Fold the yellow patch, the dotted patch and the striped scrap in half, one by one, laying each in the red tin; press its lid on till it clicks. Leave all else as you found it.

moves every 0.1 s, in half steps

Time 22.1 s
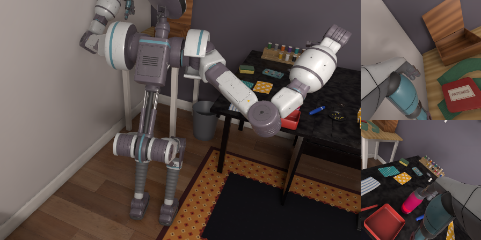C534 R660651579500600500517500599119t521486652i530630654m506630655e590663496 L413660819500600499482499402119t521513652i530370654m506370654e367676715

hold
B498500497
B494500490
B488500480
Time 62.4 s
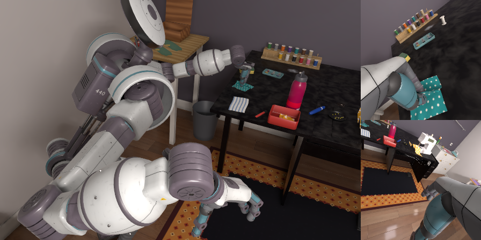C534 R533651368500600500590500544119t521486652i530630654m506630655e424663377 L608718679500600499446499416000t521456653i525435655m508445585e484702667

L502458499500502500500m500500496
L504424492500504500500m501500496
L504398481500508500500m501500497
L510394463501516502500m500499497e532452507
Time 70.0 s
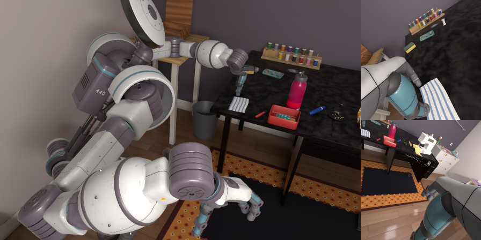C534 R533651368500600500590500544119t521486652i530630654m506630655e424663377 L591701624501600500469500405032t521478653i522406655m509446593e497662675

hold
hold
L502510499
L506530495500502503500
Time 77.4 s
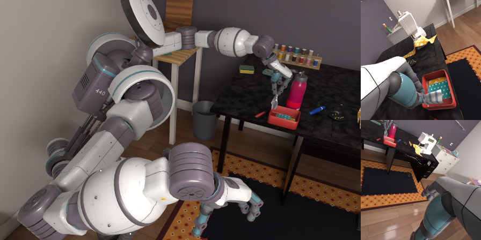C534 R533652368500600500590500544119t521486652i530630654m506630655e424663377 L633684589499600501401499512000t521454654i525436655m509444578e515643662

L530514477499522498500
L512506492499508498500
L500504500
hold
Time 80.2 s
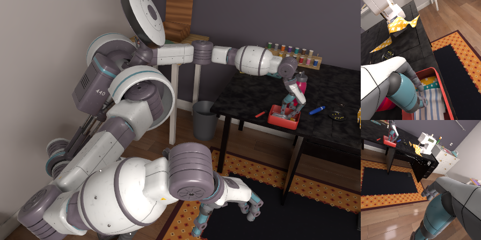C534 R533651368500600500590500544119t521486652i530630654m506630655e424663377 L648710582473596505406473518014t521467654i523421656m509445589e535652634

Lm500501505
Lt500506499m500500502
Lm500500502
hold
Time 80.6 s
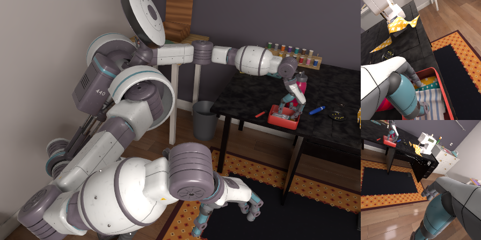C534 R533651368500600500590500544119t521486652i530630654m506630655e424663377 L648710582473596505406473518030t521477653i522407655m509446593e535652634

Lm500500501
L500498500
L497476505500498497500
L489450512499496496500
L465430530498492491500e465466564
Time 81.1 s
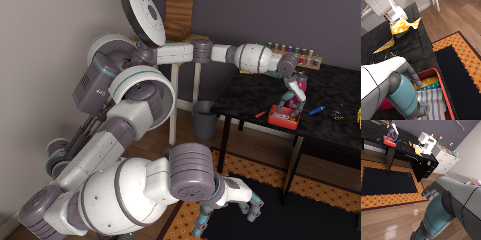C534 R533652368500600500590500544119t521486652i530630654m506630655e424663377 L647705583475597504405474517030t521477653i522406655m509446593e533650637

L438426544498488488500
L418436561498486488500
L410452571498486491500
L407468576499484493500e411488599
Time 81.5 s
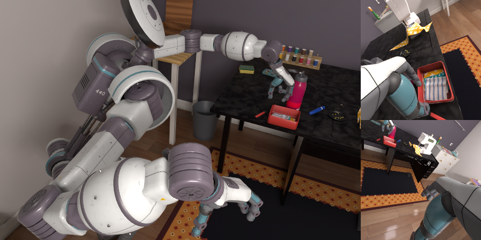C534 R533651368501600500590500544119t521486652i530630654m506630655e424663377 L632692595483599501402483508030t521477653i522406655m509446593e519645658

L407474576499484496500e410486589
L406480577499484498500e408492580
L404484579499484498500e401496575
L405488580499484498500e401496568
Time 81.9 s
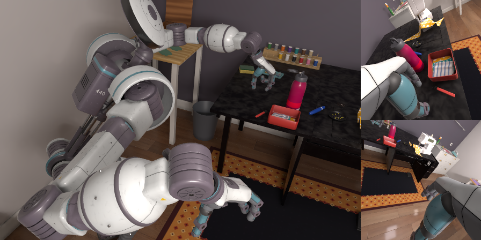C534 R533651368501600500590500544119t521486652i530630654m506630655e424663377 L612687611488599499401488496030t521477653i522406655m509446593e498643676

L405490580500486500500e397498564
L405494580500486500500e394498558
L405494580500484500500e392498552
L407494582500484500500e391498545
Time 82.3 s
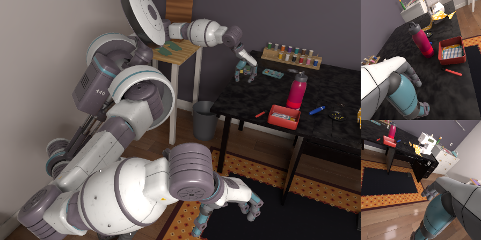C534 R533652368501600500590500544119t521486652i530630654m506630655e424663377 L592685628490599498402490485030t521477653i522406655m509446593e476643689

L405496583500486500500e390500538
L405496583500486500500e388498532
L407498582501484502500e389498526
L409496582501484502500e391498519
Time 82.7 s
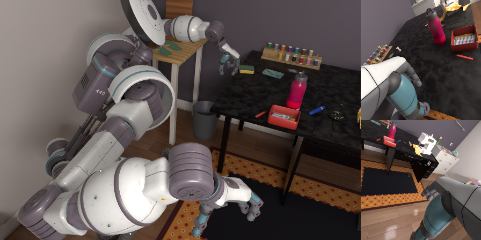C534 R533651368501600500590500544119t521486652i530630654m506630655e424663377 L572684646492600497404491474030t521477653i522406655m509446593e451643697

L411496583500484500500e384496514
L412498585500486500500
L410496586500486500500
L413496586500486500500
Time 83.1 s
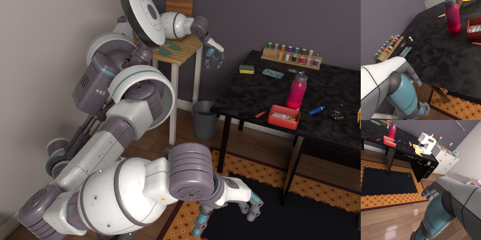C534 R533651368501600500590500544119t521486652i530630654m506630655e424663377 L553683664493600497407492464030t521477653i522406655m509446593e426643699

L415494588502484499500
L417496588502484499500
L417496588500484500500
L419496590500484500500
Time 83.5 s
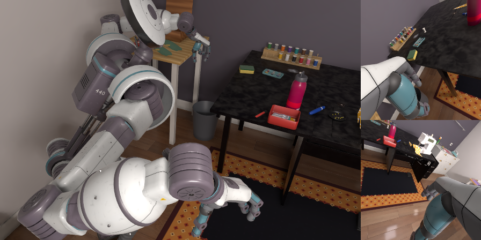C534 R533651368501600500590500544119t521486652i530630654m506630655e424663377 L536682683494600496412493453030t521477653i522406655m509446593e403642696

L418496593502486499500
L420496594502486499500
L421496593502484499500
L423496594503484500500
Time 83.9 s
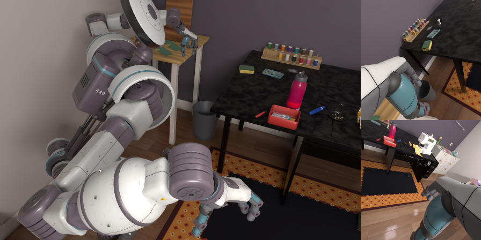C534 R533651368501600500590500544119t521486652i530630654m506630655e424663377 L519681703496600496418495443030t521477653i522406655m509446593e384640691

L424496596503486500500e440496475
L427496596502486499500e449500477
L427496596502484499500e454502476
L426494599502484499500e462500480
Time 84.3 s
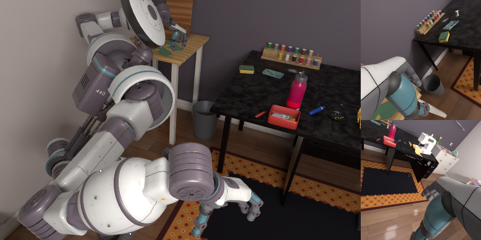C534 R533651368501600500590500544119t521486652i530630654m506630655e424663377 L503680724497600497424496435030t521477653i522406655m509446593e372640685

L428498598502484499500
L429498599503484500500
L429500599503486500500
L432500599503486500500
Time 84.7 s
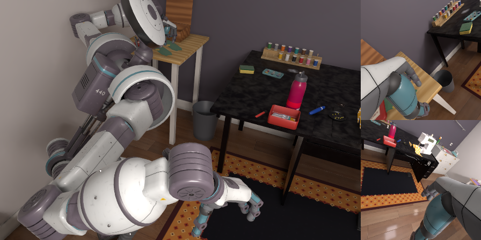C534 R533652368501600500590500544119t521486652i530630654m506630655e424663377 L488680745498600497432497427030t521477653i522406655m509446593e366639682

L431502601503486500500e489504493
L431504601502486499500e495506497
L431506601503486497500e500502500
L432508599504486499500e501500502
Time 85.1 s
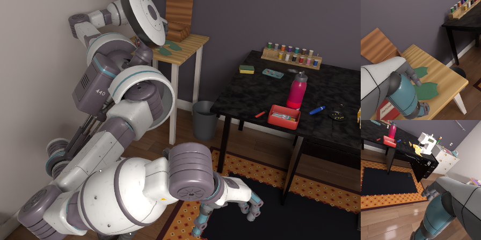C534 R533651368501600500590500544119t521486652i530630654m506630655e424663377 L473681767500600497440498420030t521477653i522406655m509446593e365640681

L432510599503486500500e511502507
L435512602503488500500e516504510
L435518602503488500500
L437516603503488500500
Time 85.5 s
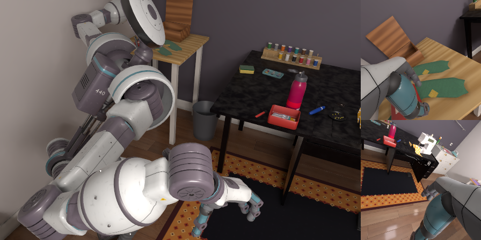C534 R533651368501600500590500544119t521486652i530630654m506630655e424663377 L459683789500600498448498415030t521477653i522406655m509446593e369640683

L438520600504488502500
L439524599504488502500
L442524596504490499500
L453522581504492499500
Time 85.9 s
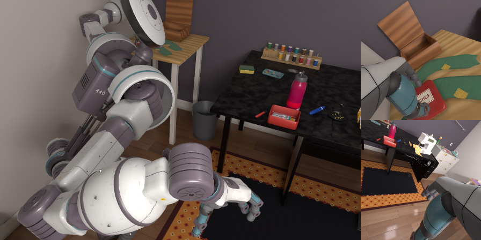C534 R533652368500600500590500544119t521486652i530630654m506630655e424663377 L445688811501600498455499411030t521477653i522406655m509446593e379641688

L466518562504494502500
L484510534
L496504511
hold
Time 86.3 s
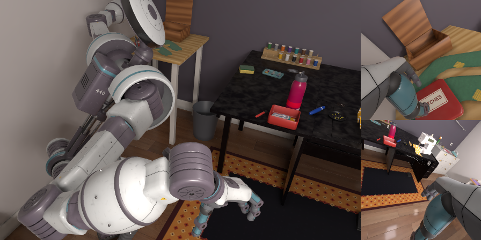C534 R533651368500600500590500544119t521486652i530630654m506630655e424663377 L441690819501600500457500410030t521477653i522406655m509446593e386641691

hold
hold
hold
L503500500
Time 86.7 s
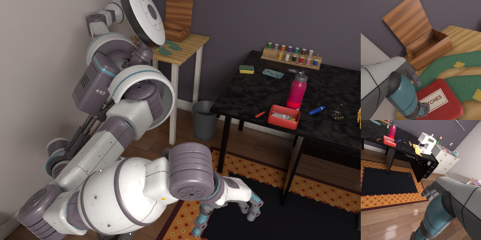C534 R533651368500600500590500544119t521486652i530630654m506630655e424663377 L441690819500600500457500410030t521477653i522406655m509446593e385641691

L503500500
hold
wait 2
Lt500507501i500491499m500499504
Lt499527500i501476496m498486525
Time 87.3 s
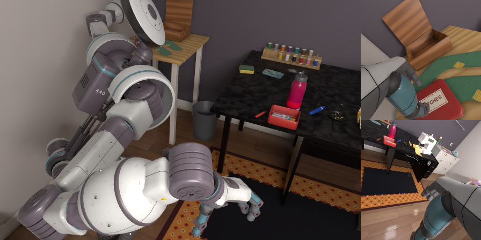C534 R533651368500600500590500544119t521486652i530630654m506630655e424663377 L441690819500600500457500410033t521478653i522405655m509446594e386641691

Lt498548492i505448485m497447546
Lt500554481i507450482m497417538
Lt501538481i507461480m499411511
Lt499521484i504481487
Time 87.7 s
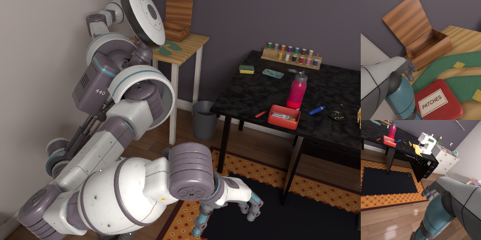C534 R533651368500600500590500544119t521486652i530630654m506630655e424663377 L441690819500600500457500410119t521536639i528349637m505366641e386641691

Lt501508492m501474491
Lt501504496m500492496
Lt501502497m500497498
Lt500501498
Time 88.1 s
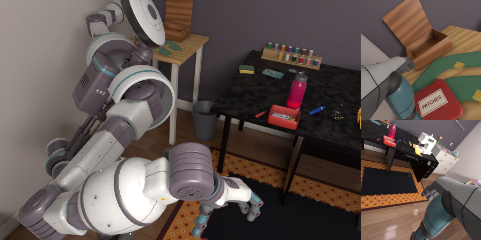C534 R533651368500600500590500544119t521486652i530630654m506630655e424663377 L441690819500600500457500410119t521544630i530340630m506340631e386641691

L500502500t500499500i500501501m500501501
L501518502500498500500t500495504i500505505m500505505
L503538503t500492508i500508508m500508508
L504554502t500489510i500510510m500511510
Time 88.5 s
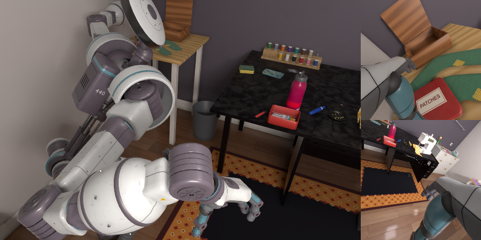C534 R533652368500600500590500544119t521486652i530630654m506630655e424663377 L442696820500600500458500409119t521539636i530346636m506346638e386642691

L503558503t500489509i500511510m500511510
L501560502t500489508i500512509m500511509
L500558500500498500500i500507505m500505504
L502550499t500495503i500505503m500504503
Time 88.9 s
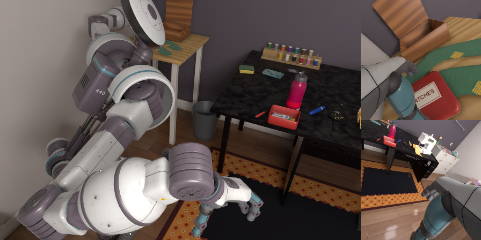C534 R533651368500600500590500544119t521486652i530630654m506630655e424663377 L442708820500600500459500409119t521526645i530358646m506357647e387643692

L503540500t500504498i500503501m500502500
L501524502t500510494i500501501m500502501
L500508500t500505496
Lt500497501i500499500
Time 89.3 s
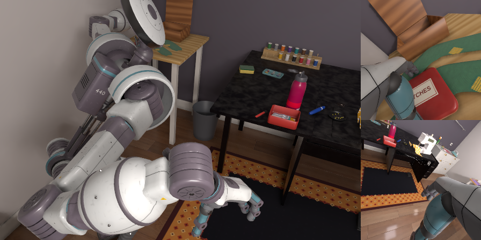C534 R533651368500600500590500544119t521486652i530630654m506630655e424663377 L442713820500600500459500409119t521532641i530359647m506359648e388644692

Lt500495502
Lt500495503
Lt500498501i500502500m500501500
Lt500496501i500504501m500502500
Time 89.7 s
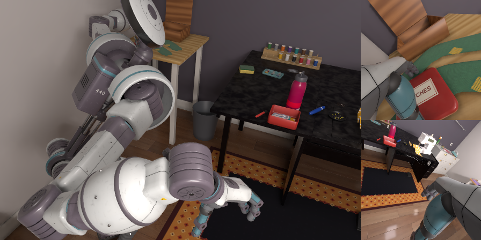C534 R533651368500600500590500544119t521486652i530630654m506630655e424663377 L442713820500600500459500409119t521526645i530361647m506359648e388644692

Lt500499501i500500499m500499500
Lt500500501m500499500
L500502500i500497499
hold
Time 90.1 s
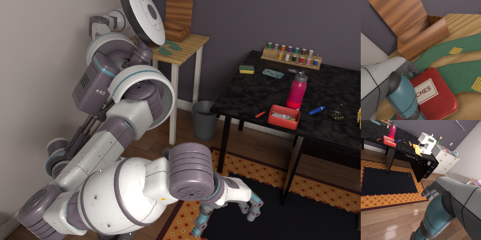C534 R533651368500600500590500544119t521486652i530630654m506630655e424663377 L442713820500600500459500409119t521525646i530359646m506359648e388644692

L500504500
L500504500
hold
hold
Lt500495502i500503502m500503502
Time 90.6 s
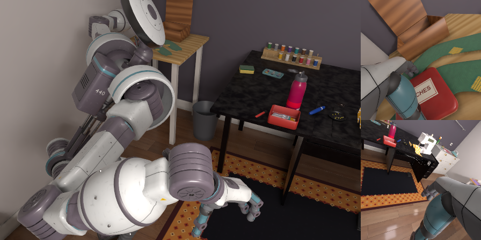C534 R533652368500600500590500544119t521486652i530630654m506630655e424663377 L442713820500600501459501409119t521525646i530359647m506359648e388644692

L500500500t500493503i500505503m500505503
Lt500494503i500505503
L500500500i500505503m500506503
Li500505503m500506503
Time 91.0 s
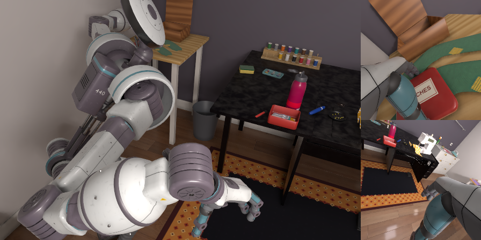C534 R533652368500600500590500544119t521486652i530630654m506630655e424663377 L442713820500600501459501409119t521520648i529364650m506361650e387644692

Lt500496502i500505503m500506503
Li500505503m500507503
Lt500497502i500505502m500508503
Lt500501499i500501500m500508502
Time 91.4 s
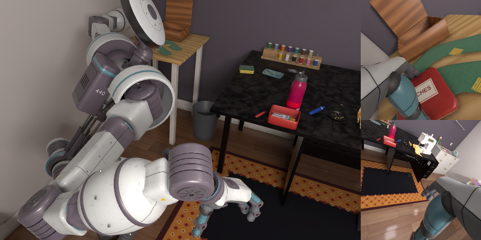C534 R533652368500600500590500544119t521486652i530630654m506630655e424663377 L442712820501600501459501409119t521519650i529368653m506365653e387644692

Lm500507502
L500506500m500507501
L499504498
hold
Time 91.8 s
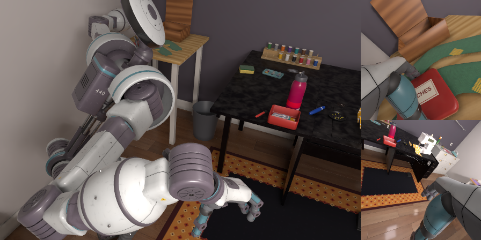C534 R533652368500600500590500544119t521486652i530630654m506630655e424663377 L442712820501600502459502409119t521521648i529370653m506369654e387644692

hold
Lt500499500
hold
L502504499
Lt501500500
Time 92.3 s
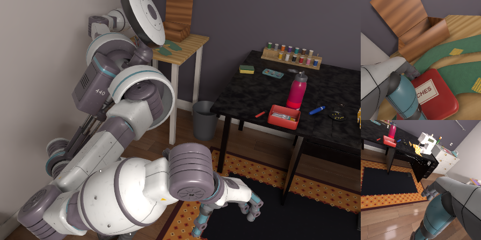C534 R533652368500600500590500544119t521486652i530630654m506630655e424663377 L442712820501600501459501409119t521521648i529371653m506370654e387644692

Lt500498501i500503501m500499500
L499504498t500492502i500506502m500501500
Lt500486504i500509503m500503501
Lt500486504i500510503m500504501
Lt500488503i500511503
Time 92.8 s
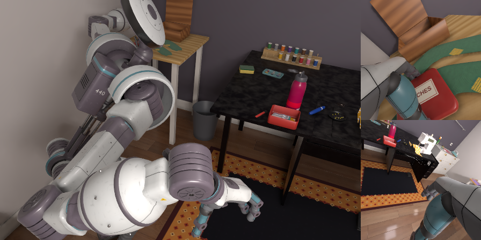C534 R533652368500600500590500544119t521486652i530630654m506630655e424663377 L442712820501600501459501409119t521518649i530371654m506370654e387644692

hold
Lt500490502
Lt499492502i499514504m500504501
hold
L503490497
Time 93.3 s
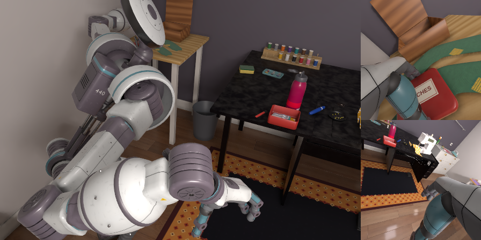C534 R533652368500600500590500544119t521486652i530630654m506630655e424663377 L442712820501600501459501409119t521517650i530370653m506371654e387644692

L509466492
L522440476
L539422454498500501500
L555420435
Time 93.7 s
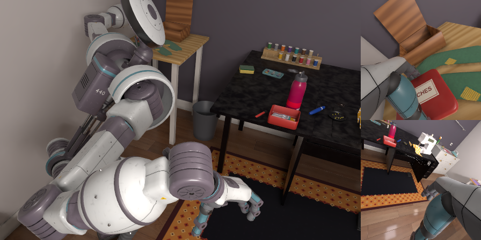C534 R533651368500600500590500544119t521486652i530630654m506630655e424663377 L448698813500600500459500409119t521517650i530371654m506371654e382642690

L568436422
L577454414497500500500
L580470409
L582480407
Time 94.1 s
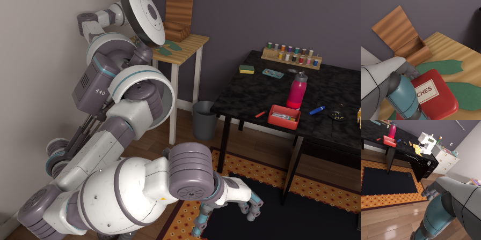C534 R533651368500600500590500544119t521486652i530630654m506630655e424663377 L464689794499600500459500409119t521517650i530371654m506371654e375639686

L582486405497502500500
L583488403e494504500
L582492405e501508502
L583494406
